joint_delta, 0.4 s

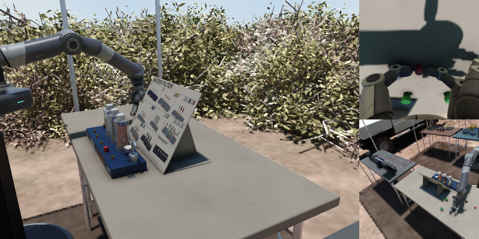R joints -58 71 13 53 -44 65 -7, 429 651 9, 18 -1 -98, 39 92 6, 29, tips 0 -27 157, 30 125 157, 0 25 160, -30 125 157. Torso joints 853. Base. Camera 1301 -676 518, -42 85 -31, 90 43 -2

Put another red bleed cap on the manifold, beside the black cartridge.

R500500500500500500500490t500504500i500499500m500495500r500500500 B500500500
